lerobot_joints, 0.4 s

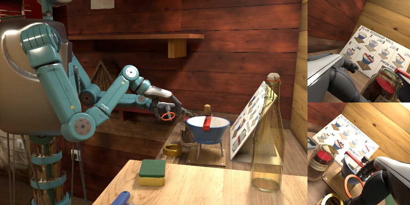R joints 21 13 -28 122 -15 -90 46, 499 -167 174, 27 1 -96, 92 -30 26, 57, tips 15 11 124, 21 82 125, 4 84 126. L joints 28 7 -26 71 53 -20 38, 607 16 109, 27 -90 -36, -96 -28 0, 96, tips 15 12 123, 21 -106 124, 4 -106 125. Torso joints 362. Base. Camera 219 -1248 462, 20 96 -21, 98 -20 -1
{"right_j1.pos": 21.2, "right_j2.pos": 13.3, "right_j3.pos": -28.2, "right_j4.pos": 121.7, "right_j5.pos": -14.6, "right_j6.pos": -89.9, "right_j7.pos": 45.6, "right_grip.pos": 60, "right_thumb_x.pos": 15.1, "right_thumb_y.pos": 10.7, "right_thumb_z.pos": 124.4, "right_index_x.pos": 21.1, "right_index_y.pos": 81.6, "right_index_z.pos": 125.1, "right_middle_x.pos": 4.2, "right_middle_y.pos": 84.2, "right_middle_z.pos": 125.5, "left_j1.pos": 28.0, "left_j2.pos": 6.8, "left_j3.pos": -26.1, "left_j4.pos": 71.0, "left_j5.pos": 53.2, "left_j6.pos": -20.1, "left_j7.pos": 37.5, "left_grip.pos": 100, "left_thumb_x.pos": 15.1, "left_thumb_y.pos": 12.0, "left_thumb_z.pos": 123.1, "left_index_x.pos": 21.2, "left_index_y.pos": -105.7, "left_index_z.pos": 124.2, "left_middle_x.pos": 4.1, "left_middle_y.pos": -106.2, "left_middle_z.pos": 125.3, "t1.pos": 362.0, "forward.pos": 0.0, "left.pos": 0.0, "turn_left.pos": 0.0}

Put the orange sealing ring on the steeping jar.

{"right_j1.pos": 33.6, "right_j2.pos": 13.1, "right_j3.pos": -31.9, "right_j4.pos": 108.5, "right_j5.pos": -4.4, "right_j6.pos": -79.1, "right_j7.pos": 43.3, "right_grip.pos": 59, "right_thumb_x.pos": 15.1, "right_thumb_y.pos": 10.9, "right_thumb_z.pos": 124.4, "right_index_x.pos": 21.1, "right_index_y.pos": 81.2, "right_index_z.pos": 125.0, "right_middle_x.pos": 4.2, "right_middle_y.pos": 84.0, "right_middle_z.pos": 125.5, "left_j1.pos": 28.0, "left_j2.pos": 6.8, "left_j3.pos": -26.3, "left_j4.pos": 70.9, "left_j5.pos": 53.4, "left_j6.pos": -20.0, "left_j7.pos": 37.4, "left_grip.pos": 100, "left_thumb_x.pos": 15.1, "left_thumb_y.pos": 11.9, "left_thumb_z.pos": 123.1, "left_index_x.pos": 21.2, "left_index_y.pos": -105.6, "left_index_z.pos": 124.3, "left_middle_x.pos": 4.1, "left_middle_y.pos": -106.1, "left_middle_z.pos": 125.3, "t1.pos": 362.6, "forward.pos": 0.0, "left.pos": -0.1, "turn_left.pos": 0.0}
